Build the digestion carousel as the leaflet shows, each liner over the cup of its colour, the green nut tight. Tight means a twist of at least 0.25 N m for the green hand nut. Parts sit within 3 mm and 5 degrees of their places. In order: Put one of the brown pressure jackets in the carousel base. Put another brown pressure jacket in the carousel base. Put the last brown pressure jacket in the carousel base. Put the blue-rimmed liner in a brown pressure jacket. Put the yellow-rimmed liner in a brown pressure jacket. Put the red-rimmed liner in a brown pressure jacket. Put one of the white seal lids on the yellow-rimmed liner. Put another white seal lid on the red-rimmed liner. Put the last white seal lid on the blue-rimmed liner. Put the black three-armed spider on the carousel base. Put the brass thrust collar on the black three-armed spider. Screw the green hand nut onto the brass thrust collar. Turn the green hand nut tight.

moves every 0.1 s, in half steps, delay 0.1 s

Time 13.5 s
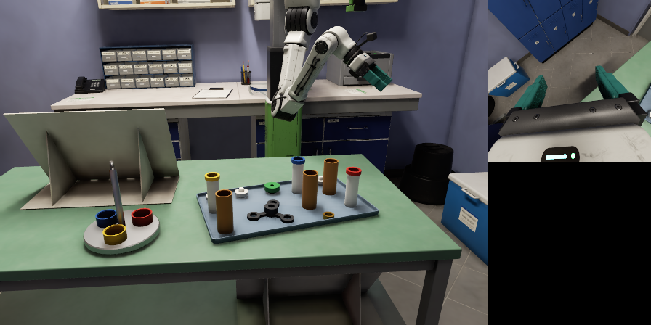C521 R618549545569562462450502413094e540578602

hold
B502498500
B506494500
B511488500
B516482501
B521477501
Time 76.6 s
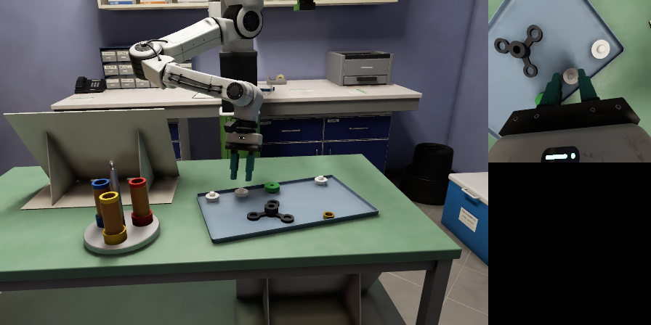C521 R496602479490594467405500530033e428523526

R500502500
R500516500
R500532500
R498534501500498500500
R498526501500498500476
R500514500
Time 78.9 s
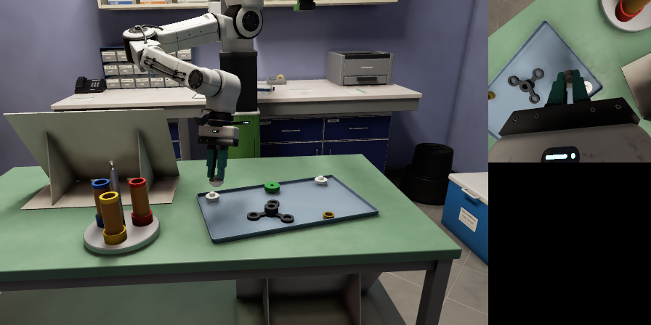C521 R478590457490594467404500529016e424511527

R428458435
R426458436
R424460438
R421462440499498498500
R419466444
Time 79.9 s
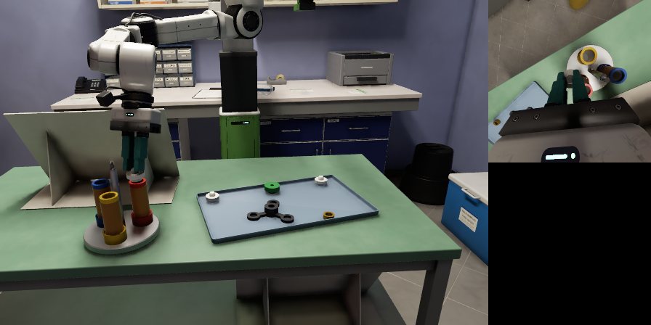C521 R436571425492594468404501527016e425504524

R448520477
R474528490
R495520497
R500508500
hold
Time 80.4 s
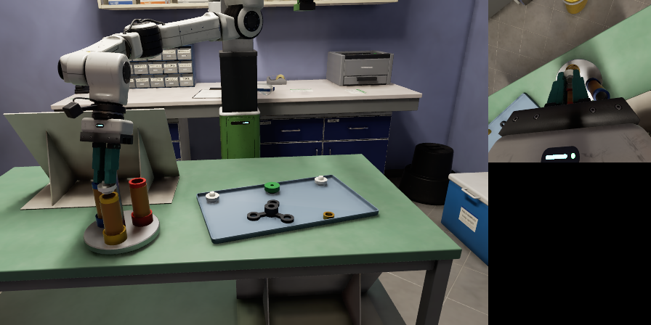C521 R425576420491594467403500526016e428508521

hold
hold
R498502501
R498506501
R498508501
R500510503
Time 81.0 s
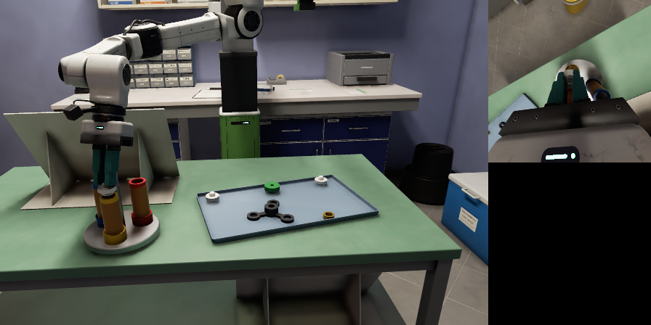C521 R424577420491594467403500526016e428509521

R501510502
R500510500
R500510500
R500508500
R500504500
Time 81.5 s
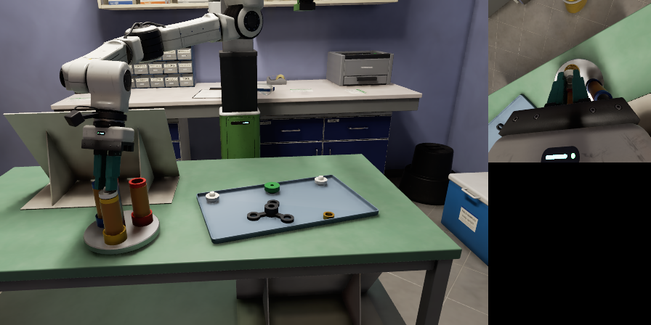C521 R425580420491594467403500526016e428510521

hold
hold
R500502500500500500510
R500502500500500500507
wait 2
R500490500
R500472500
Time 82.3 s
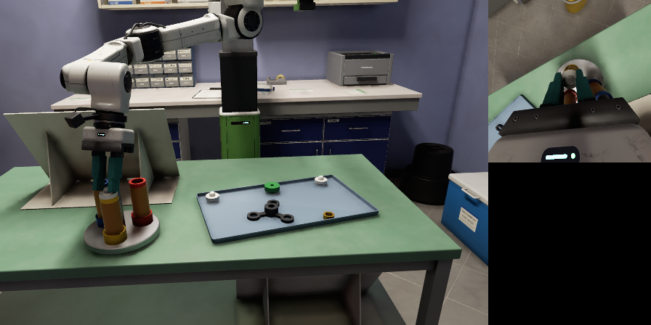C521 R424580420491594467403500526023e428511521

R507454502500500500510
R522448508
R547456514500498500500
R576472524500494500500
R593492533502490499500
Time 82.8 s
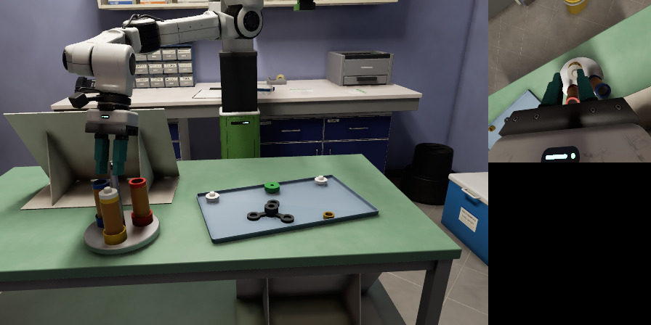C521 R429570422491594467403500526033e426504523

R600504538502488499500
R602512541502486499500
R600516545500486500500
R597518548500486500500
R597520551502486499500
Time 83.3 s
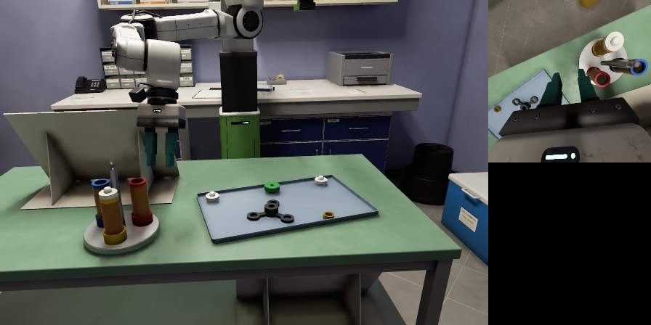C521 R455571432495594466401500515033e424502525

R595522552503486500500
R594520553502486499500
R593520556502486499500
R592520557502486499500
R593520559500486500500
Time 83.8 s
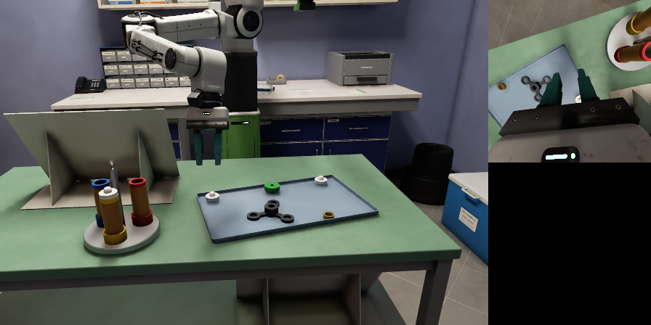C521 R483577447500594467400500501033e426503523

R592520560500488500500
R590518561503486500500
R590518561503486500500
R588518562500486500500
R590518564500486500500
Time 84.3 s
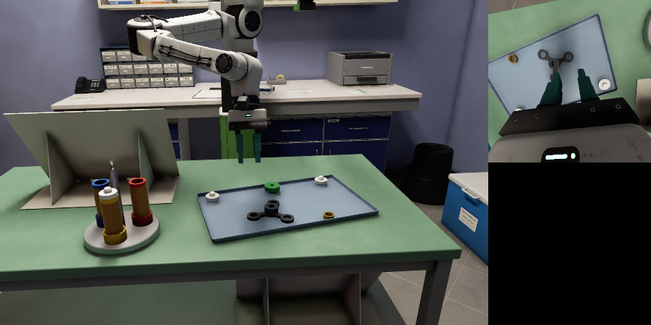C521 R504582461503594467401500490033e431506517

R588518562502486499500
R588518562502486499500
R588520562500486500500
R588522562500486500500
R588524562501488502500
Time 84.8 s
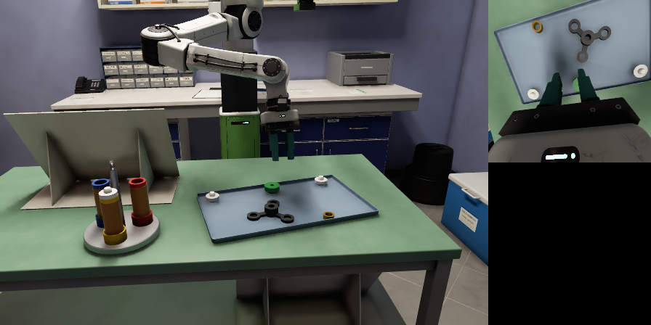C521 R528587478508594468403500477033e443512506

R589526560501488502500
R588532555500488500500
R583538549500490500500
R569542542502492499500
R547542529
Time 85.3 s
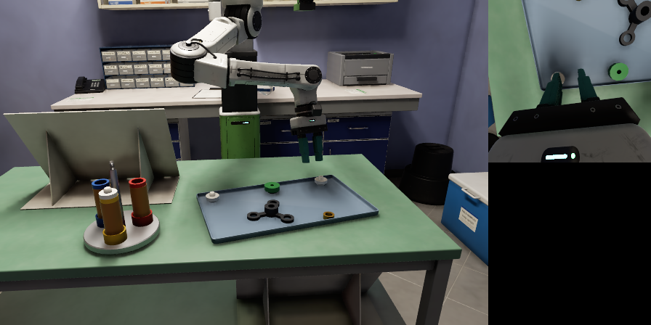C521 R551595493510595469406500467033e465523497

R524532514
hold
R501502502
hold
R500500500
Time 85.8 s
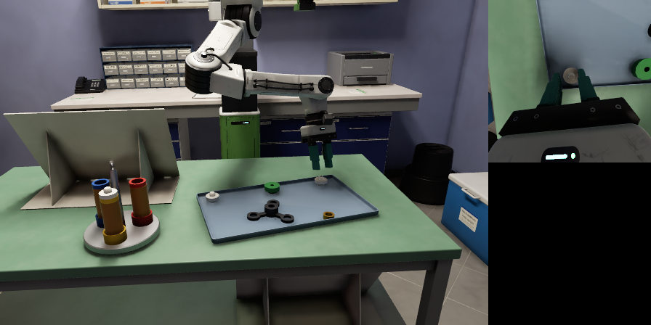C521 R558602497511595470406500465033e472529496

R500508500
R500524500
R500532500
R500530500
R500522500498500501476
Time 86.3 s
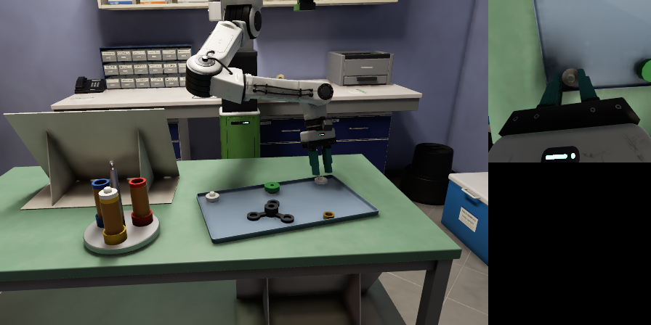C521 R558607497511595470406500465033e472532497

R500514500
R500506500
hold
hold
hold
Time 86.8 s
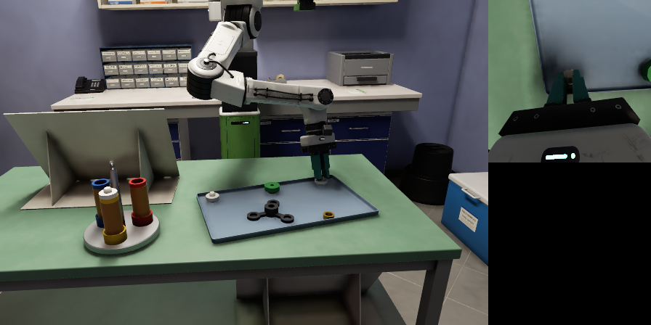C521 R558609496511595469406500465016e473533497

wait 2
R494478499
R485458494
R458448480500502500500
R433450467502504499500
R415454458500506500500
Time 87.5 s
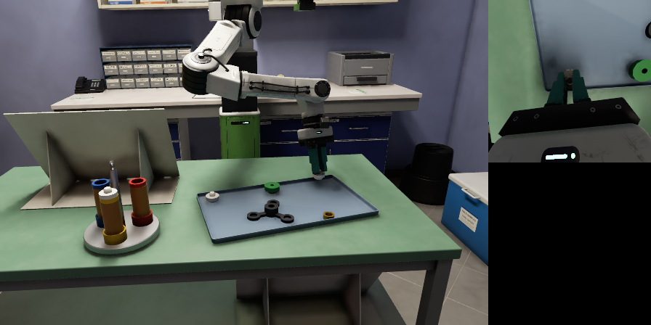C521 R552601494511595469406500466016e463525498

R409458457500508500500
R407462457500508500500
R405464455500510500500
R405466455500510500500
R404468454500508500500
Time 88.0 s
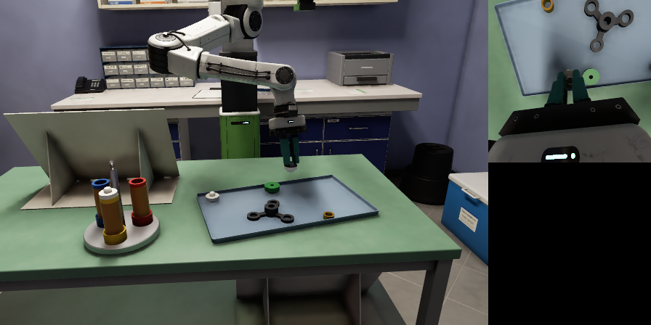C521 R530592483509595469404500472016e445515506

R404468454500508500500
R405470455500510500500
R405470455500510500500
R404470454500508500500
R404470454500508500500e463464547
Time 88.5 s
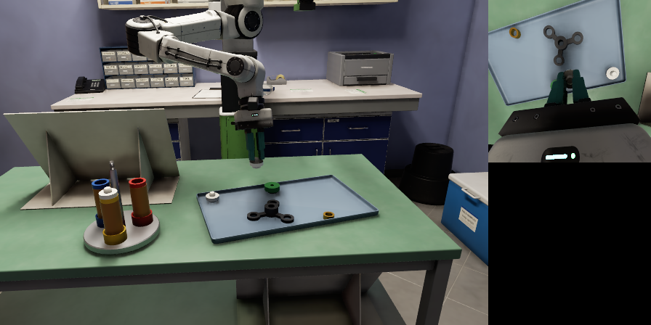C521 R502583470506595468402500481016e425503523

R404470454498508501500
R403472455498510501500
R403474455500510500500
R403474455500508500500
R403476455500508500500
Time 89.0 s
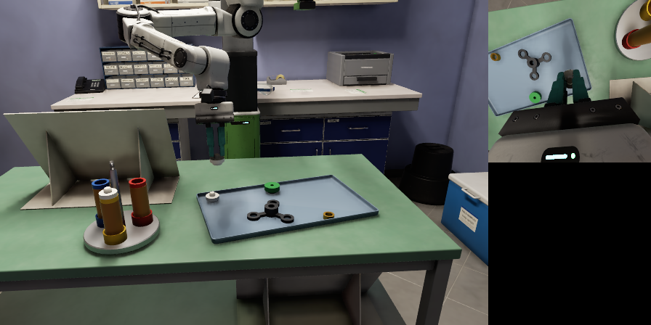C521 R479576459504595468401500488016e419497532

R403478455500510500500
R401480454498510501500
R401484454498508501500
R403488455500508500500
R409500457500508500500
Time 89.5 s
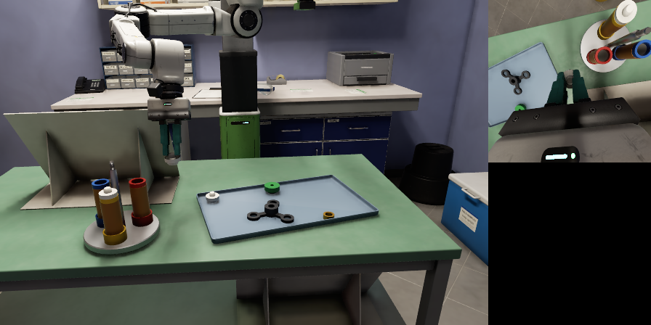C521 R453571447501595468400500496016e416496538

R420512461
R447526476498502501500
R473530488
R492522496
hold
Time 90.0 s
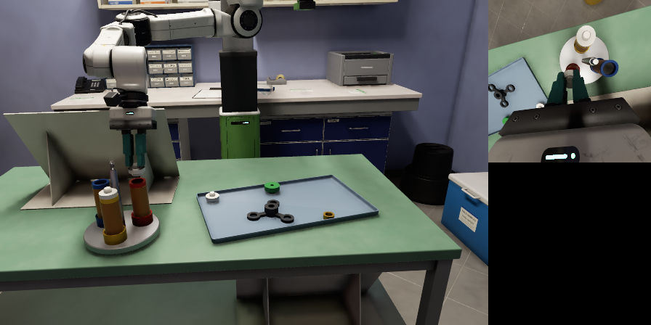C521 R436575439500595468400500500016e417501537

hold
hold
R501500502
R501504502
R501508502
R501510502
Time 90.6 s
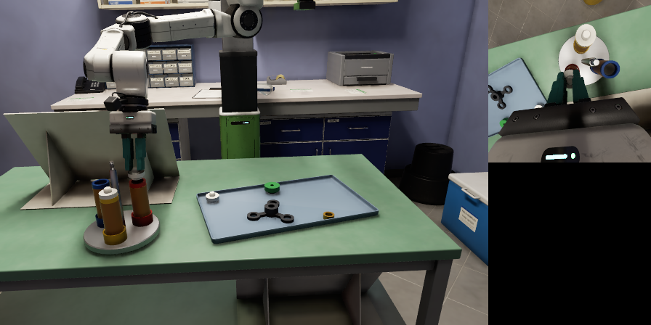C521 R435576439500595467400500500016e417502537

R501510502
R500510500
R500510500
R500510500
R501506502
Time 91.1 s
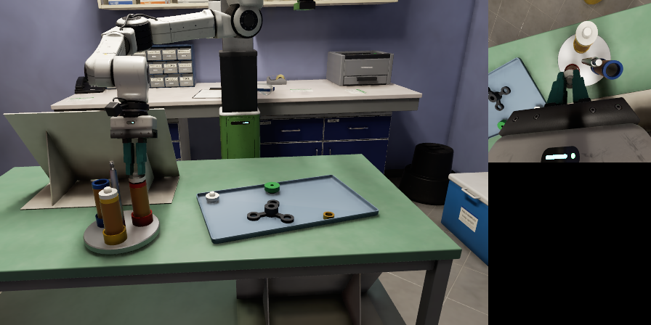C521 R435580439500595467400500500016e417504536

hold
R500500500
R500500500
hold
R500500500500500500510
R500500500500500500507
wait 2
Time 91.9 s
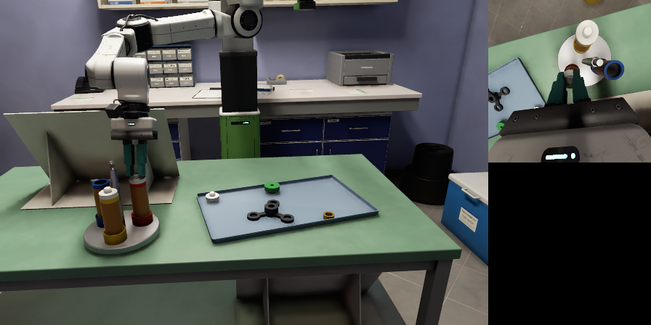C521 R436580439500595467400500500016e417504536

hold
hold
R500496500
R500480500
R503464503
R512460511500502500500
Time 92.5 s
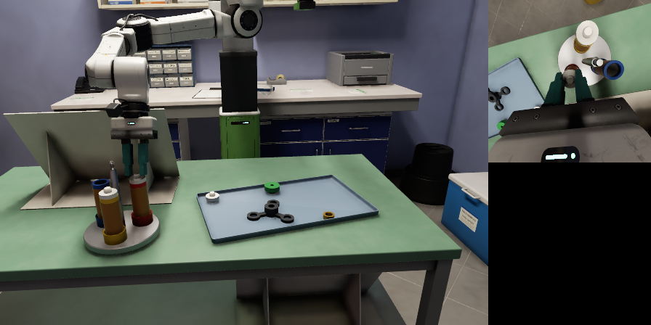C521 R436579439500595467400500500023e417503536

R526468520500506500510
R548486538500512500500
R565508553500520500500
R574524561499524498500
R574536561499526498500
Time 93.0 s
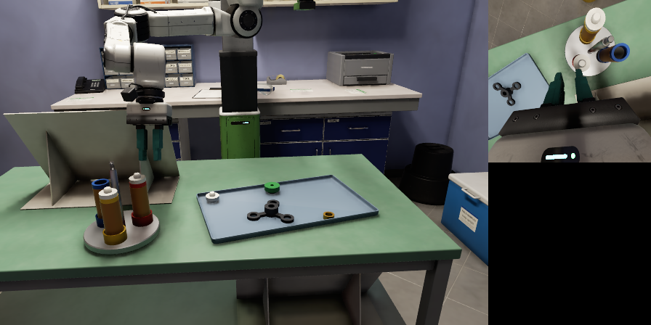C521 R447574448496594467401500511033e415496540

R570544562500526500500
R567552559500526500500
R565556556500526500500
R562560555500526500500
R560566552500524500500
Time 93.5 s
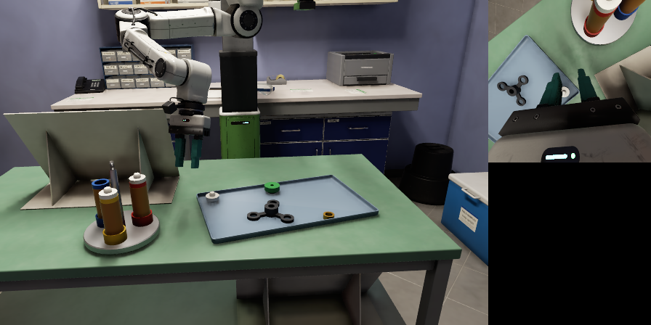C521 R463586462489594468405500532033e417500537

R552566546500522500500
R536556532500516500500
R522540521
R510522510
hold
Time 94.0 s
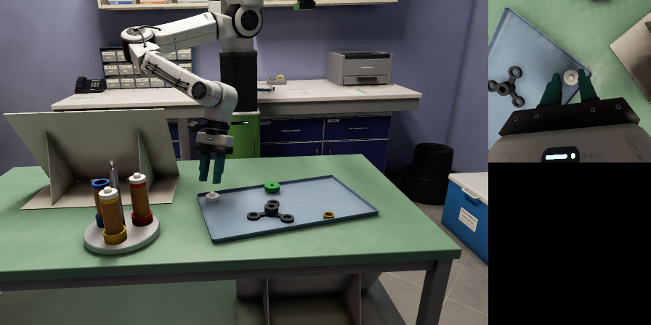C521 R475601472484594469411500546033e421513533

R500500500
hold
R498502501
R498516501
R497532500
R500534500
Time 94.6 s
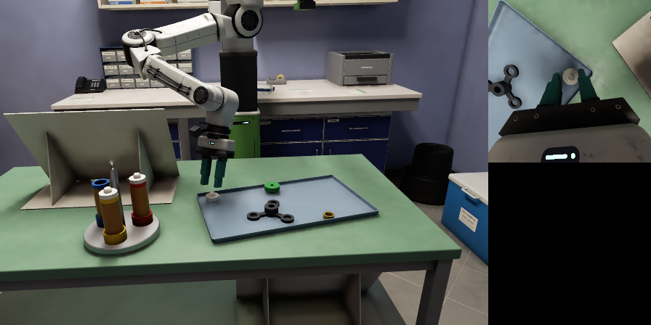C521 R475604473484594469411500546033e421514533

R500526500500502500476
R500516500
R500508500
R500502500
hold
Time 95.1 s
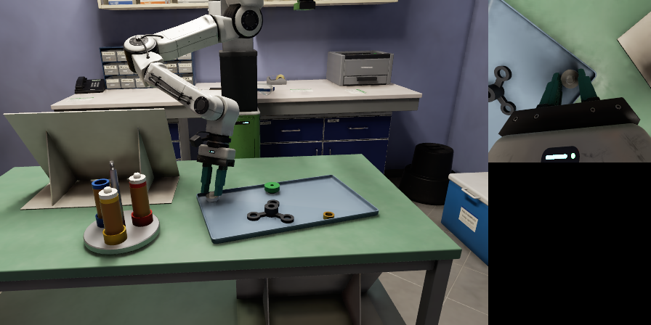C521 R475609473484594470412500547029e422519532

hold
hold
hold
hold
R500478500
R497454497
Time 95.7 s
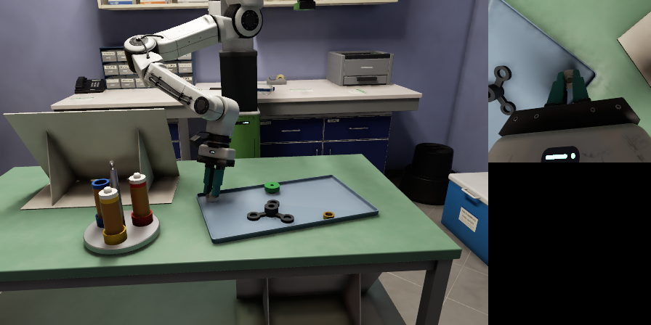C521 R475609473484594470412500547016e422519532

R490428488
R478416476
R463416463
R449424456502498499500
R437434453
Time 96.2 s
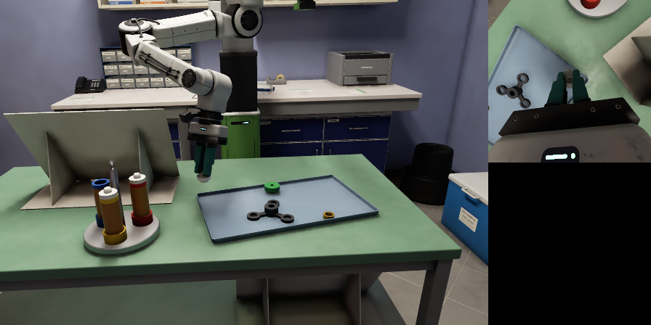C521 R468588465484594470412500547016e418504534

R427442456
R419448460
R413452465
R409456470498498501500
R406458473
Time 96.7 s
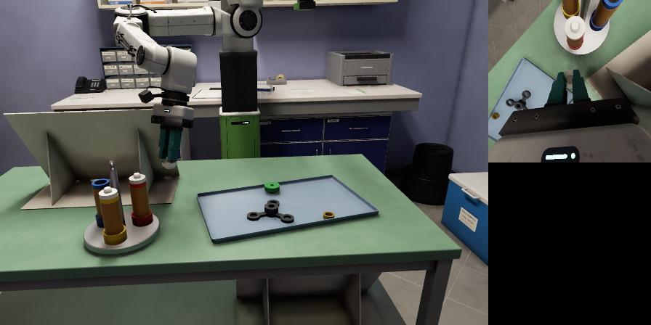C521 R448576456485594470411500546016e415497539

R406462473
R408468469
R408476461
R410488454
R426510452
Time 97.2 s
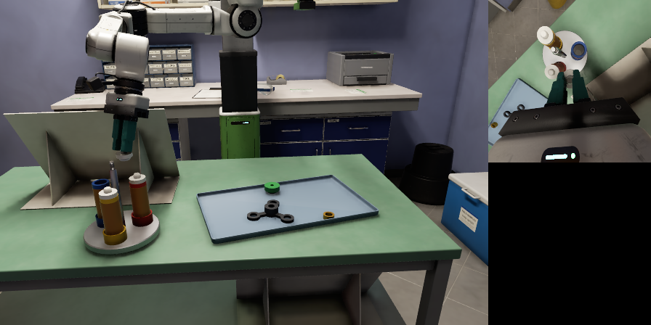C521 R424567447485594470411500545016e413494544

R443530454
R467540468
R487540484
R499526496
hold
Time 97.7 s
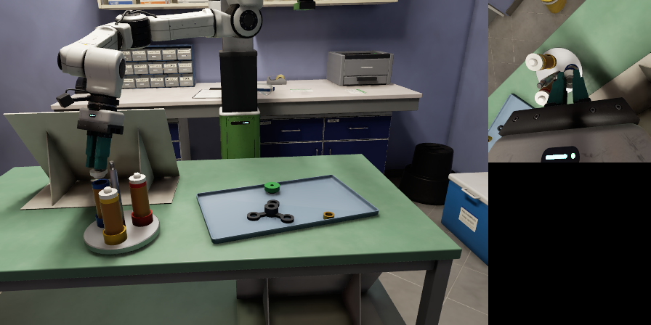C521 R413575439485594470411500546016e417501537

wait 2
R500500500
R500504500
R501508502
R501510502
R501510502
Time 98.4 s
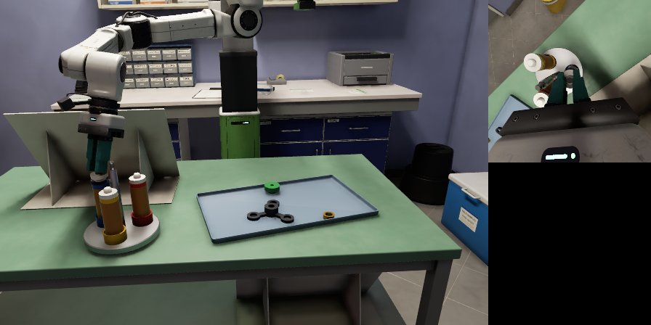C521 R413577439484594470411500546016e417503537

R500510500
R500512500
R500510500
R500506500
hold
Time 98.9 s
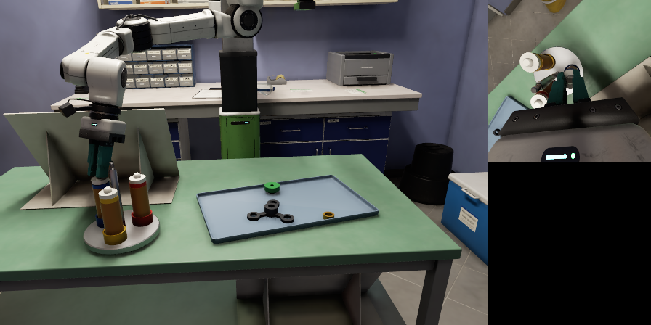C521 R413580439484594470411500546016e417504537

hold
R501500502500500500510
R501500502500500500507
R500500500
hold
R500490500
R500472500
